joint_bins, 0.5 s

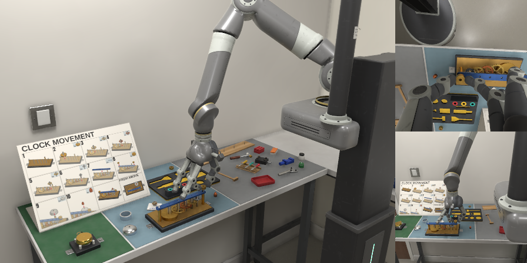R joints -37 50 26 118 -62 29 6, 293 388 967, 1 -1 -100, -4 100 -1, 19, tips 0 -24 175, 30 110 169, 0 18 177, -30 101 173. Torso joints 982. Camera -691 1082 1599, 78 -53 -34, -56 -83 0

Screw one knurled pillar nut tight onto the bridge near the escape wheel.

125 130 125 127 127 125 134 6 128 128 128 128 128 128 128 128 128 128 128 128 128
